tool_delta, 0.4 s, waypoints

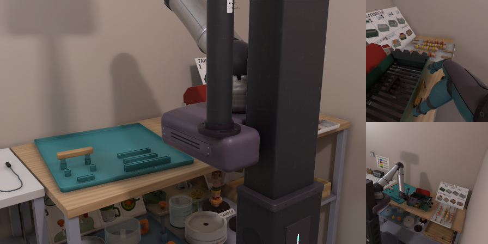R 234 369 1374, -40 76 50, 77 -2 64, 96, tips 15 -12 123, 23 106 124, 6 101 126, -10 40 66, -21 39 60. Base. Camera 520, 0 29 96, 100 1 0

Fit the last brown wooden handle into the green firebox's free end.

R502498501500499500494t500511501i501491501m500497499r500500499l500500500 B500500500
